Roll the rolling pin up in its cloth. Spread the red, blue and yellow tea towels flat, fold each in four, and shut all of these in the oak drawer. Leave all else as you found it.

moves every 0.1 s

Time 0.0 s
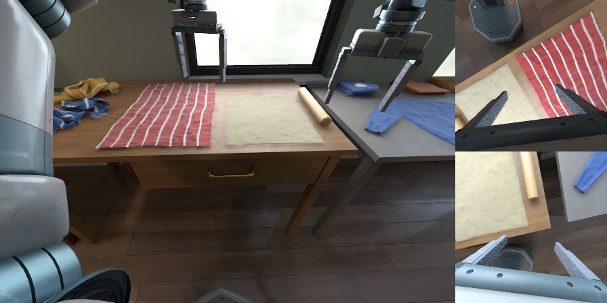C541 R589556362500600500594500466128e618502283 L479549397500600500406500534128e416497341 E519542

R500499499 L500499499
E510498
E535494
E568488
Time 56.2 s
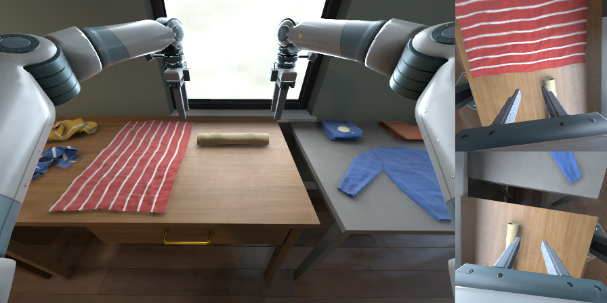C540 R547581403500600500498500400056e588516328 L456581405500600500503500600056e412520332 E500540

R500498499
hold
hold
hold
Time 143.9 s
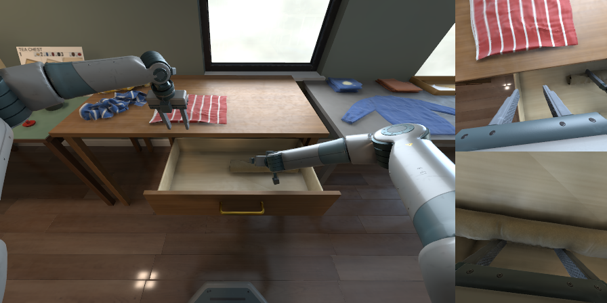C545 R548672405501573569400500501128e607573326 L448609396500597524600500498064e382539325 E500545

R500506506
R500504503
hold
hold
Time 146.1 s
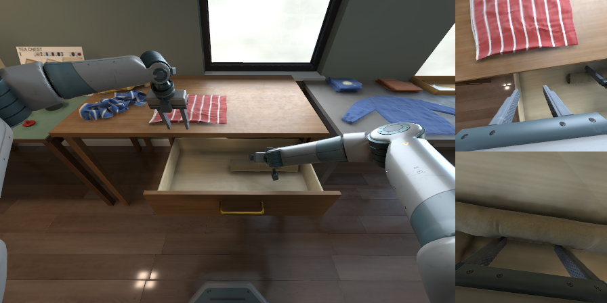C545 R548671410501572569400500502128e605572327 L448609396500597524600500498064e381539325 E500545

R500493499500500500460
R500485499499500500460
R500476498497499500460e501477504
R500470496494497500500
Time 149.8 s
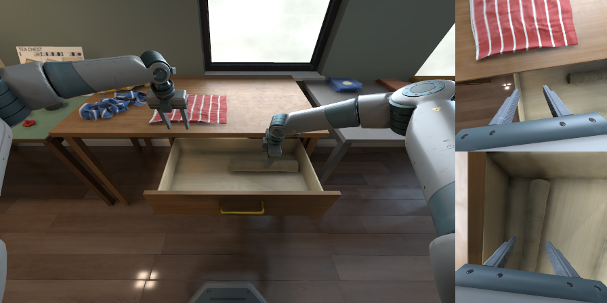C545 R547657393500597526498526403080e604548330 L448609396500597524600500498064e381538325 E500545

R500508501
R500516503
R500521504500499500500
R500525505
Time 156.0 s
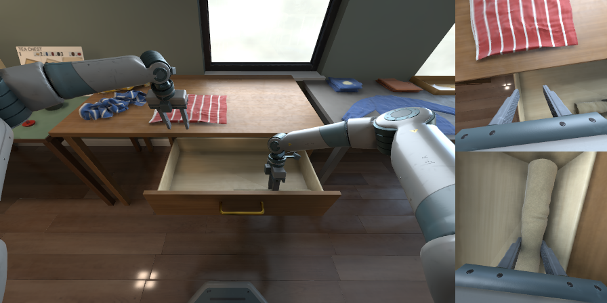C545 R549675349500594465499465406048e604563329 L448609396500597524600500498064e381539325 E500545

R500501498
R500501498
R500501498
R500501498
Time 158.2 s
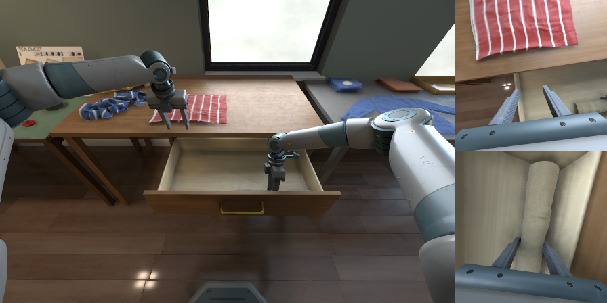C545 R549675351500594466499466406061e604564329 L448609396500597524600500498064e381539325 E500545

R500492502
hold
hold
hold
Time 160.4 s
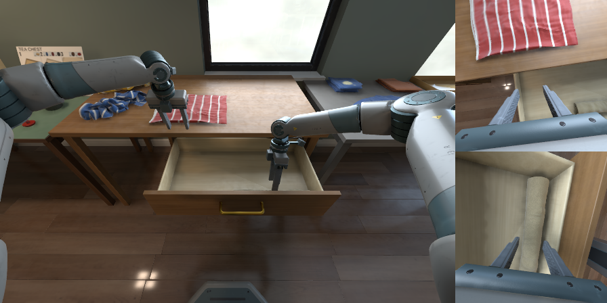C545 R549659356498596471493471405063e607552328 L448609396500597524600500498064e381539325 E500545

R494475503504511499500
R493468504505515499500
R491462505506517499500
R490461505506519498500
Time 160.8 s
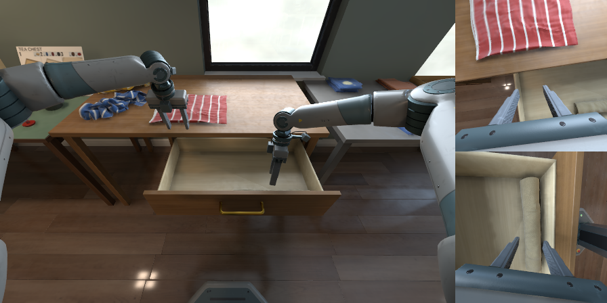C545 R546648358495597477476477406063e610546326 L448609396500597524600500498064e381539325 E500545

R489462505506519498500
R488464505506519498500
R488467505505519498500e497475498
R488470504505519498500
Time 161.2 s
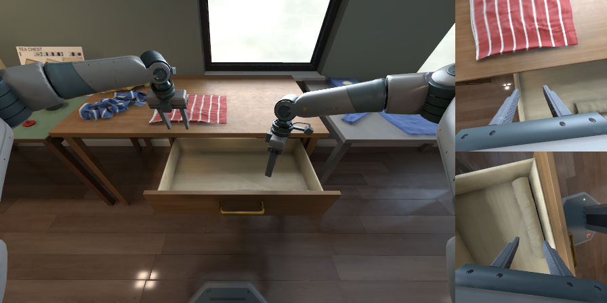C545 R542636360494599485454484412063e611536325 L448609396500597524600500498064e381539325 E500545

R487473503504520498500
R487475502503520498500
R486476501502520498500
R486477501501520498500
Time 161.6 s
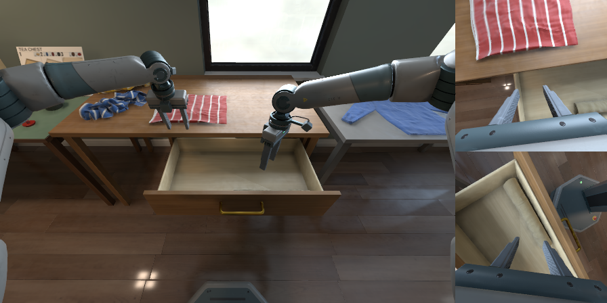C545 R538628361493599491434489425063e609529324 L448609396500597524600500498064e381539325 E500545

R485478501501520498500
R485478501501520498500
R484479501502520497500
R484480501502520497500e482481503
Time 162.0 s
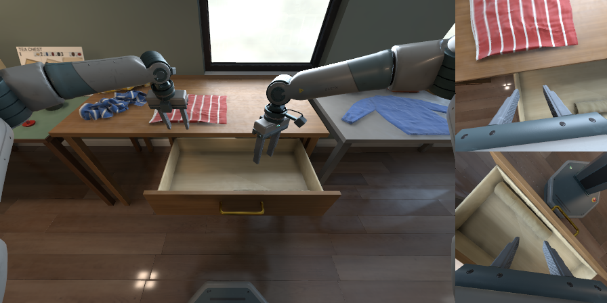C545 R532620362494600494418492443063e605523325 L448609396500597524600500498064e381539325 E500545

R484481501502520497500e481481503
R484482501501520498500e481481502
R483483501501520498500e480484503
R482485501501520498500
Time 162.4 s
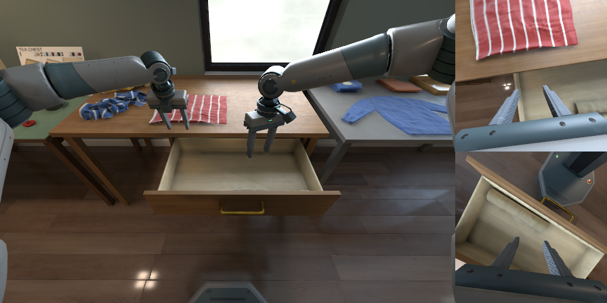C545 R527615363496600496407495465063e598516325 L448609396500597524600500498064e381539325 E500545

R481486501502520498500
R481488500502520498500
R482490500502520498500
R483492499501519498500
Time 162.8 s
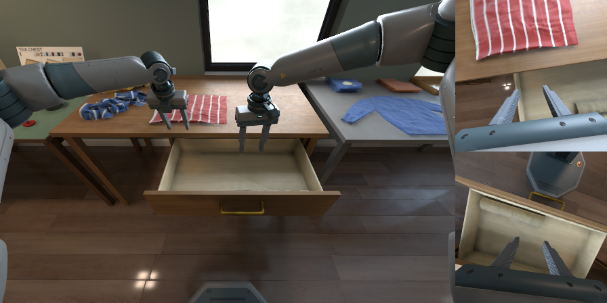C545 R520611363498600499401498488063e591511326 L448609396500597524600500498064e382539325 E500545

R485495500501516498500
R489496500501512498500
R493498499
hold
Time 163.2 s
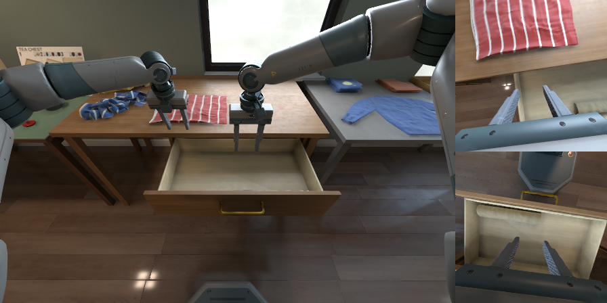C545 R516610364500600500400500501063e586508327 L448609396501597524600500498064e382539325 E500545

hold
hold
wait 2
B502500500
B508500500
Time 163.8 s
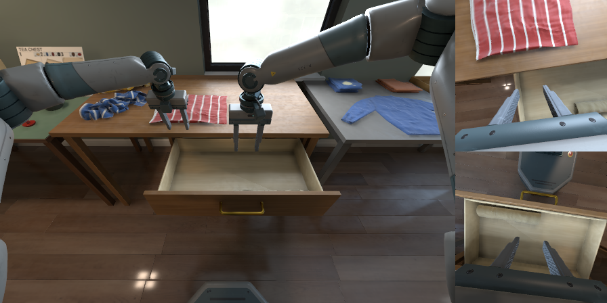C545 R516610364500600500400500501063e585508327 L448609396501597524600500498064e382539326 E500545

B516500500
B525500500
B533501500
B540501500
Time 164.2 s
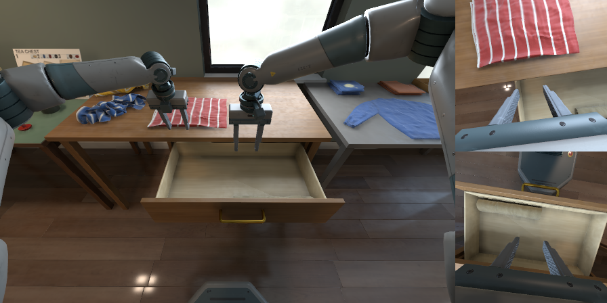C545 R516610364500600500400500501063e585509328 L448609397500597524600500498064e382539326 E500545

B545501501
B548500501
B550500500
B550501500
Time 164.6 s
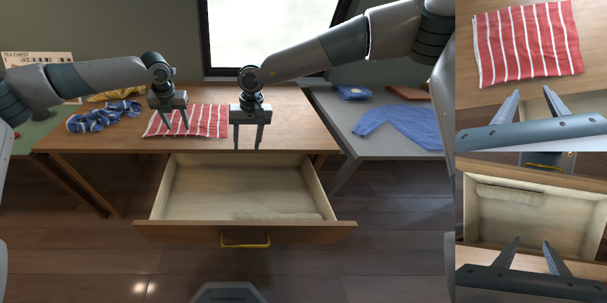C545 R516610364500600500400500501063e585508327 L448609396501597524600500498064e382539325 E500545

B549501500
B547501501
B544500501
B538500500
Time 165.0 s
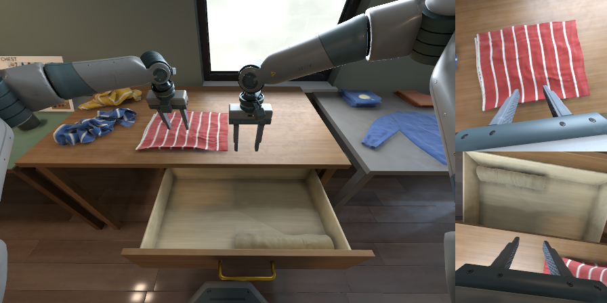C545 R516610363500600500400500501063e585508327 L448609396501597524600500498064e382539325 E500545

B531500500
B524501500
B516500500
B507500500
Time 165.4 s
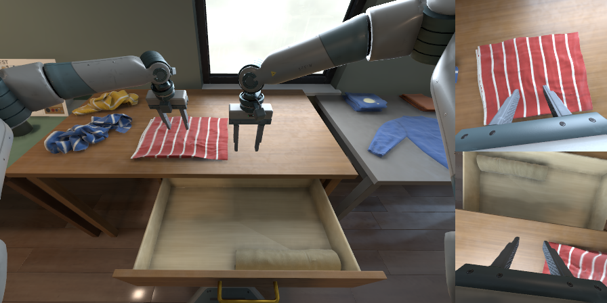C545 R516610363500600500400500501063e585508326 L448609395501597524600500498064e381539324 E500545

hold
hold
hold
hold
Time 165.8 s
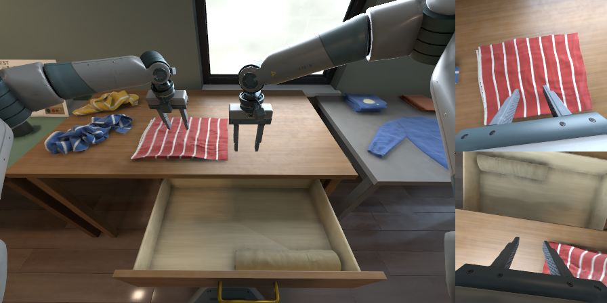C545 R516610364500600500400500501063e585508328 L448609396501597525600500498064e381539326 E500545

hold
hold
hold
hold
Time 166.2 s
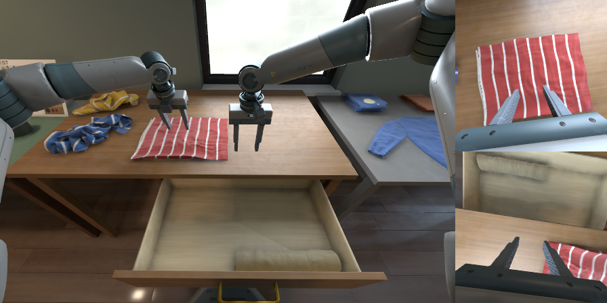C545 R516610364500600500400500501063e585508327 L448609396501597524600500498064e382539325 E500545

B503506500
B509517499
B516531498
B521542498
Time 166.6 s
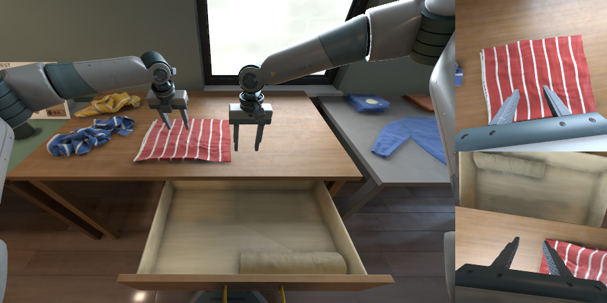C545 R515610364500600500400500501063e583508328 L447608396500597525600501498064e380539326 E500545

B524549498
R498499499 L498500499 B525550497
B524547497
B520538498
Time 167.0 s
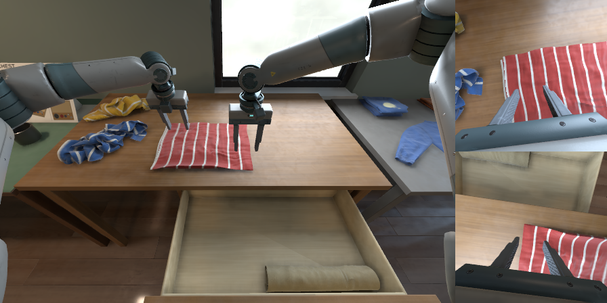C545 R516610364501600500400501501063e586508327 L448609396501597524600500498064e382539325 E500545

B514527499
B507513499
hold
hold
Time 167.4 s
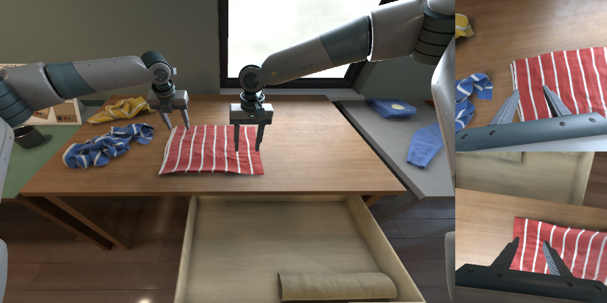C545 R517610363501600500400501501063e587508326 L449609395501597524600500498064e383539325 E500545

hold
hold
hold
hold
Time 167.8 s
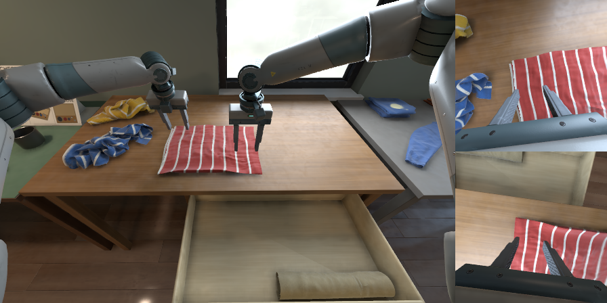C545 R516610364500600500400500501063e585508327 L448609396501597524600500498064e382539325 E500545

hold
hold
R494499498501500500500 L507499505
R485500497502500500500 L514500512499500500500
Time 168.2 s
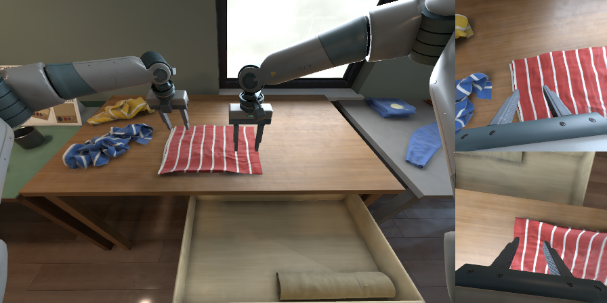C545 R516610364500600500400500502063e585508327 L448609396500597524600500498064e382539326 E500545

R473500495503500500500 L525501521498500500500
R465501494504500500500 L532502528498499500500
R458502493505499501500 L539503532498499500500
R455504493506499501500 L543505533497499500500
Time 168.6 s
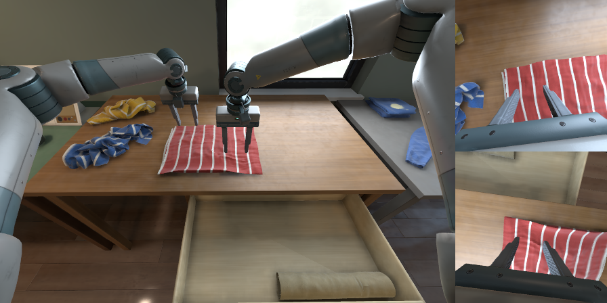C545 R505611362501600504400501501063e575507329 L458610405500598521600500499064e395540333 E500545

R453506493507499501500 L546508531497499500500
R454509494507500501500 L547512528497500501500e569512521
R458516495507500500500 L544520523e563515516
R465522496506500500500 L539526518e554518511
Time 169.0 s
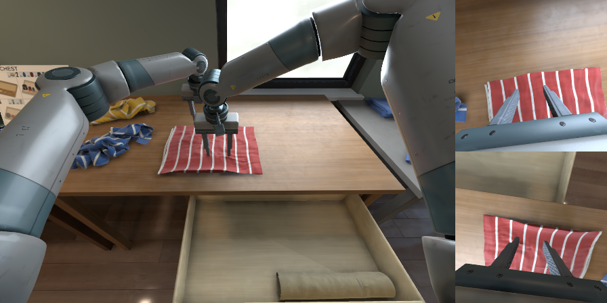C545 R489614361500599512400500501063e561507331 L474614415500599517600500499064e417544340 E500545

R475527497505500500500e467512505 L528530512e539520507
R484528498504500501500e477514505 L518531507
R492525499 L509525503
R497521499 L504519500
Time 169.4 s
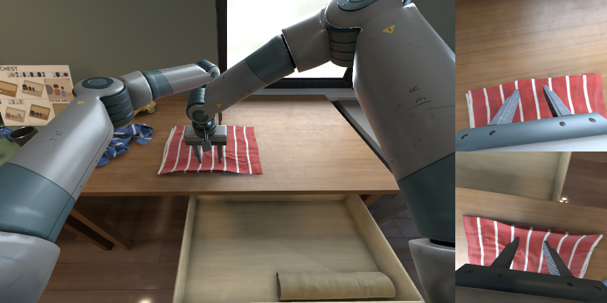C545 R482624360500599517400500501063e551511332 L481625419500599517600501499064e427550341 E500545

R500512499 L501510499
R501505499 L500504499
hold
hold
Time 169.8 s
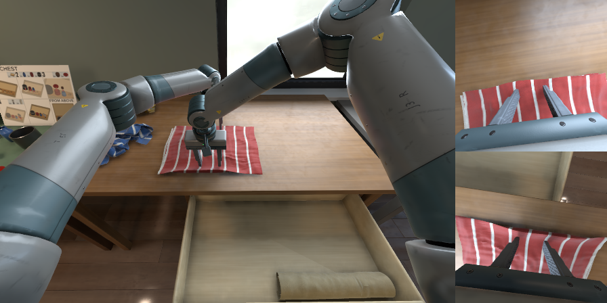C545 R482627360500598517400500501063e550513333 L481628419500598518600501499064e428552341 E500545

R500500499
R500501499 L501501499
R500503499 L501502499
R501504499 L501503499
R501505499 L500503499
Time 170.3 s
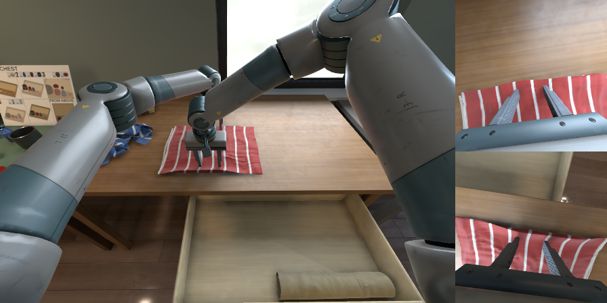C545 R482628360500599517400500501063e550513333 L482629419500598518600500499064e428552341 E500545

R500505499 L500503499
R500504499 L500503498
R500503499 L500502498
hold
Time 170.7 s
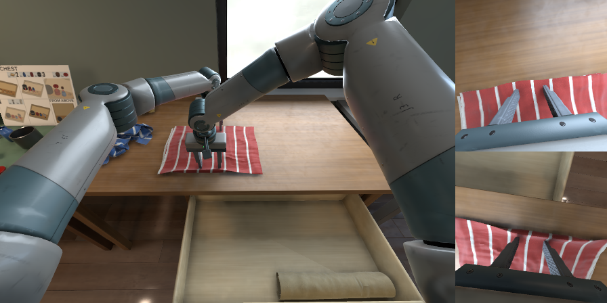C545 R481630360500599517400500501064e550514333 L482630419500598518600500499064e428553341 E500545

hold
L500501499
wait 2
R501501499500500500490 L500501499500500500490
R501501499500500500490 L500501499500500500490
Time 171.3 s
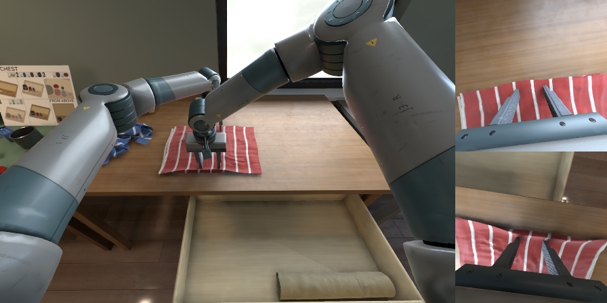C545 R481630360500598517400500501054e549514334 L482630419500598518600500499055e428553342 E500545

R501501499500500500490 L500501499500500500490
R500501499500500500490 L500501499500499500490
R500501499500500500490 L500501499500500500490
R500501499500500500490 L500501499500500500490
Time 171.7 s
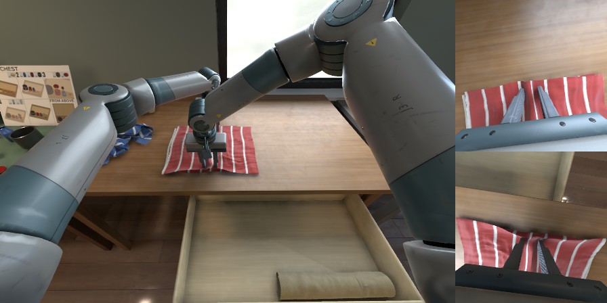C545 R481630360500598517400500501035e549515334 L482630419500598518600500500035e428553342 E500545

R501501499500500500490 L500501499500500500490
R501501499500500500490 L500501499500500500490
R501501499500500500490 L500501499500500500490
R501501499500500500490 L500501499500500500490
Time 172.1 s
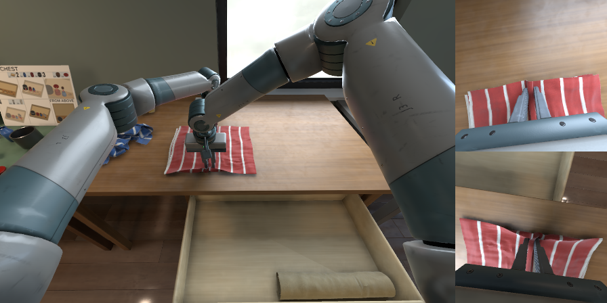C545 R481630360500598517400500501016e549515334 L481630419500598518600500499016e428553342 E500545

R501501499500500500492 L501501499500500500492
R500501499500500500492 L501501499500500500492
R500501499500500500493 L501501498500500500494
R500501499500500500493 L501501498500500500494
R501501499500500500494 L500501499500500500494
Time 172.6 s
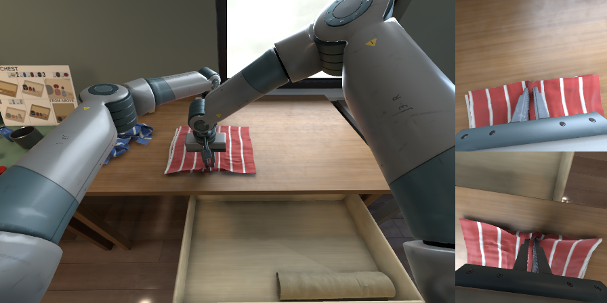C545 R481630360500598517400500501012e549515334 L481630419500598517600500499012e428553342 E500545

L500501499
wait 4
R501494499 L501494499
R500486499 L501486499
R500475499 L501475499
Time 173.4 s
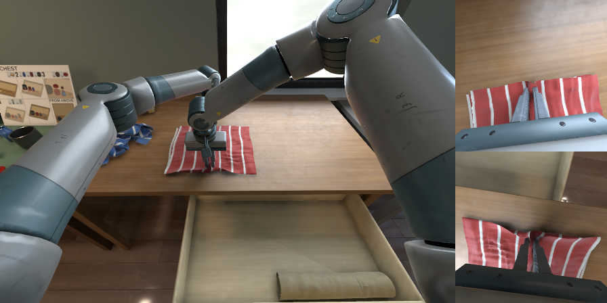C545 R481627360500599517400500501012e550513333 L482628419500598517600500499012e428553341 E500545

R500466498 L500465499
R501459497 L501459498e504479500
R501456498 L501456498e506475500
R501456498500499500500 L501455499
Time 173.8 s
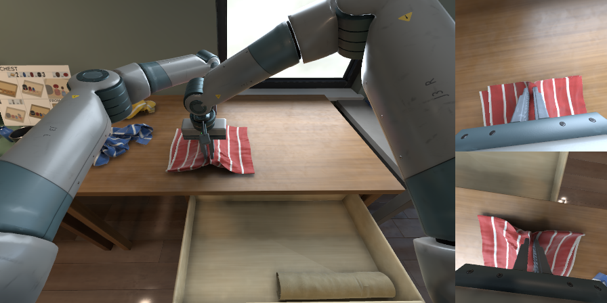C545 R482614360500598518400500501012e553506330 L482614419500598517600500499012e427545341 E500545

R501456498 L501455498500499500500
R501455498e509478489 L501455498
R502455497 L501455497
R502455497500499500500 L500455497
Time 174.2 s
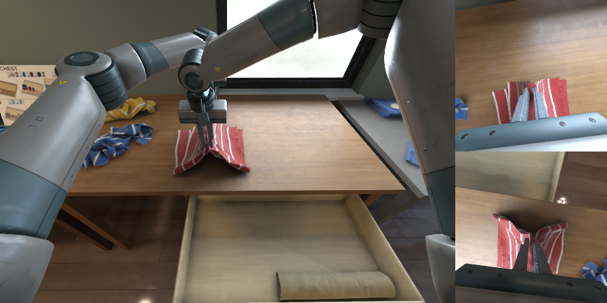C545 R482599360500598518400500500012e556498326 L482599418500598517600500500012e428537340 E500545

R504456496500498500500 L500456495500498500500
R506459495500495500500 L499458494500494500500
R511462494500490500500 L498462493500490500500
R519466493500486500500 L496466490500486500500
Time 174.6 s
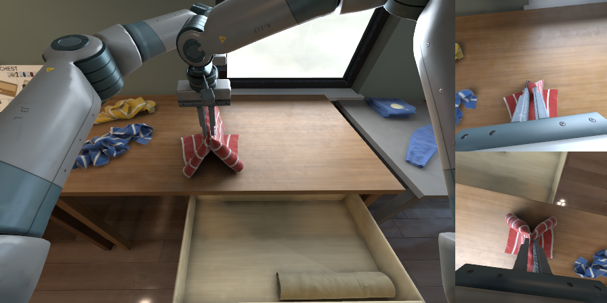C545 R484585358498598518400500492012e561492322 L481585417499598517600500508012e429530339 E500545

R527470491499484500500 L495470488500484500500e502480496
R534475491499483500500 L494475485500483501500e499481495
R536480492500482500500 L494479483500482501500e496486495
R537486495500482500500 L496486481500482500500e494492497
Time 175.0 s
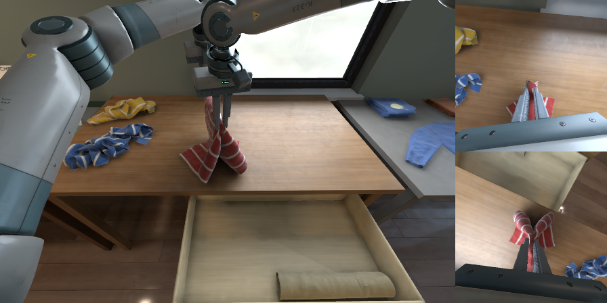C545 R495577356494598517404499472012e575490319 L479577412495598517596500528012e427523338 E500545

R535492497500482499500 L497491481500481500500e495495498
R534496498500481499500 L499496480500481500500e496496498
R533498499500481499500 L499498480500481500500e496496498
R534498499500481500500 L500498478500481500500
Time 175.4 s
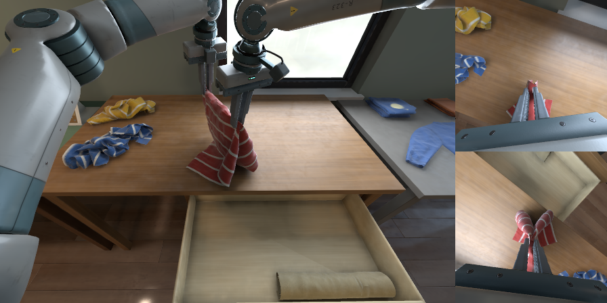C545 R507575355491598515413500451012e590493317 L479575406491598516587500549012e424520336 E500545

R534498500500481500500 L501497476499481500500
R533499500500481500500 L501498475499481500500
R532499500500481500500 L502499475499481500500
R531499500500481499500e531515493 L501499474500481500500
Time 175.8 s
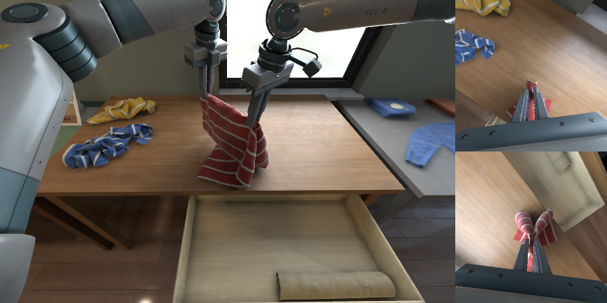C545 R518575356488598513427500432012e603498314 L479575398488598513573500568012e421518336 E500545

R530499500500481499500e528514492 L501499474500481500500
R529499501500481499500e526515493 L502499473500480500500
R528499501500481500500e525516493 L502499473499480500500
R527499502500481500500 L504499472499481500500
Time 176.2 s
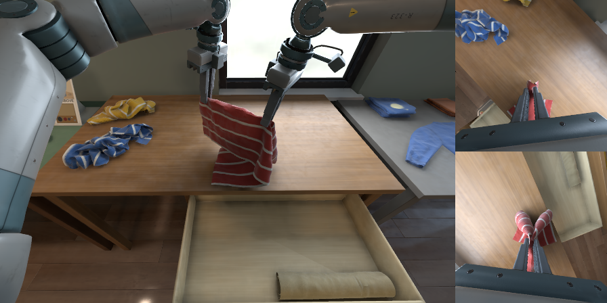C545 R529575356485598510444500417012e613503311 L480575389485598510555500583012e420517335 E500545

R526500502500481500500 L506499472500481500500
R525500503500481499500 L508500470500481500500
R525500504500481499500 L509500470500481500500e503495499
R524500506500480500500 L510501469499481500500e505495499
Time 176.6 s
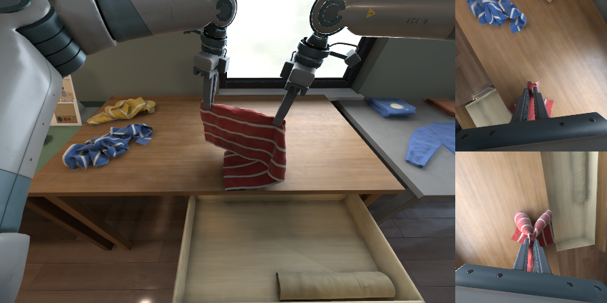C545 R538575358484598506465500406012e620508308 L483575379483598507535500594012e419515334 E500545

R523501506500481500500 L512501469499481500500e505494498
R522501507500481500500 L513501469500481500500
R520500507500482499500 L513500470500482500500
R517500506500484499500 L512500472500484500500
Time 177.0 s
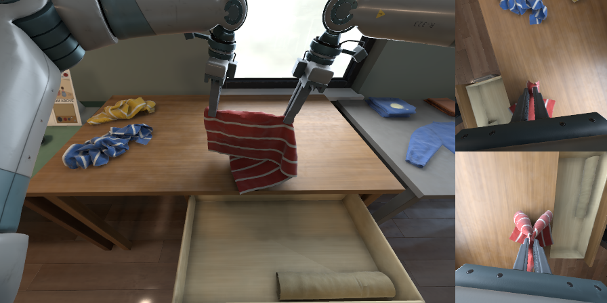C545 R545576360482598502487500401012e624513307 L487576369482598503513499599012e420512333 E500545

R513500505500487499500 L510501476499487499500
R510500504501490500500 L508501481499490499500
R507500502501493500500 L505500486500492499500
R504500501500496500500 L503500491
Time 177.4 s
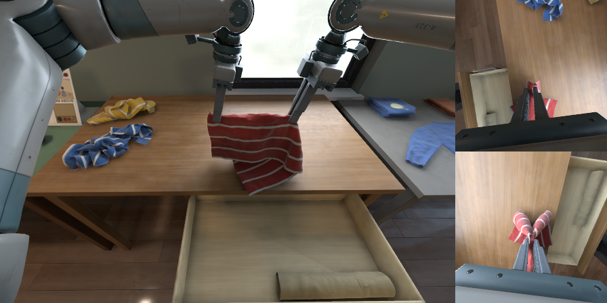C545 R549576362482598501498500400012e626515307 L490576363483598500501500600012e422512333 E500545

R501499500500498500500 L501499495500498500500
hold
hold
hold
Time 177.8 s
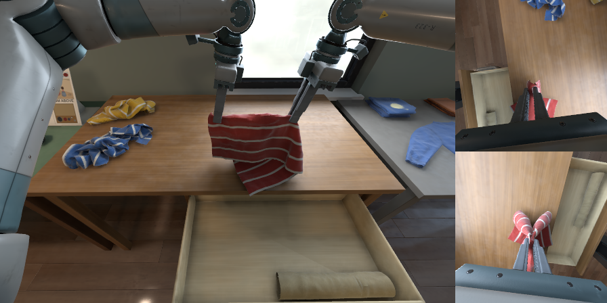C545 R549576362482598500499500400012e626516307 L490576362483598500500500600012e422512333 E500545

hold
L498499499
R498498499 L497499499
hold
